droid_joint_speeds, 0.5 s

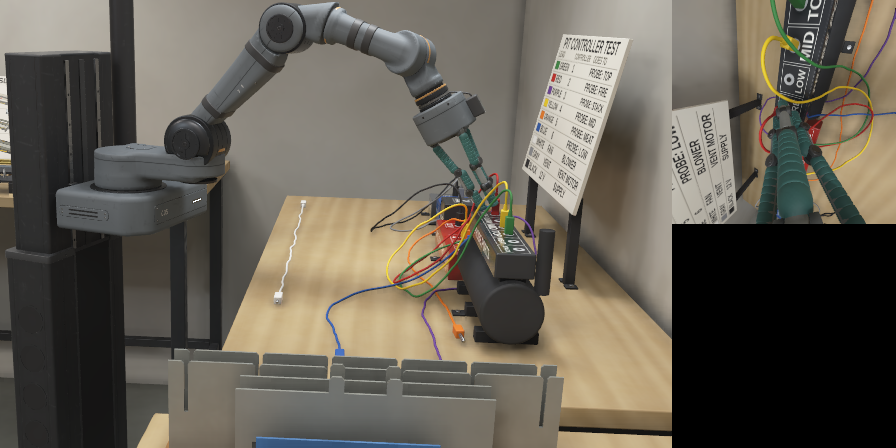R joints -3 0 33 75 -7 47 10, 786 54 1039, 52 8 -85, -30 -91 -28, 16. Torso joints 728. Base. Camera 1033 -1457 1347, -33 92 -23, 94 34 3

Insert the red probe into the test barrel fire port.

[0.00, 0.00, -0.07, 0.07, 0.04, -0.08, 0.00, 1.00, -0.001, 0.000, 0.000, 0.000]
